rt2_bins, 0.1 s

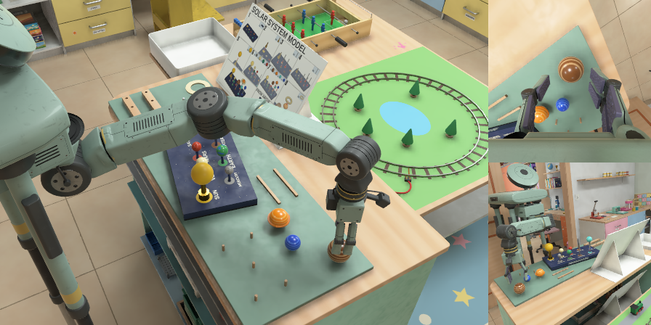R 631 -511 105, 0 1 -100, -71 -70 -1, 70. Base. Camera -17 -914 1029, 48 55 -69, 75 -66 0

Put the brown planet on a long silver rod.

0 128 128 128 128 128 128 107 128 128 128
